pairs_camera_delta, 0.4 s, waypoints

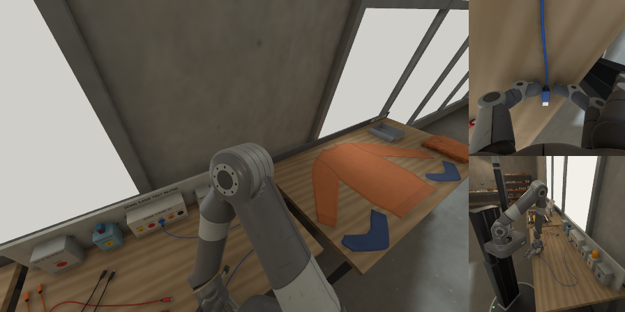R -72 590 685, 6 80 60, 80 32 -50, 17, tips 0 -21 158, 30 125 157, 0 19 160, -30 125 157. Base. Camera 899, 0 -77 -64

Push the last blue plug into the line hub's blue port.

position x=+0 y=+4 z=+3 rotation rx=+0.2 ry=+0.0 rz=+0.0 grip=+1 thumb thumb_x=+0 thumb_y=+0 thumb_z=+0 index index_x=+0 index_y=+0 index_z=+0 middle middle_x=+0 middle_y=+1 middle_z=+0 ring ring_x=+0 ring_y=+0 ring_z=+0 | base forward=+0 left=+0 turn_left=+0.0
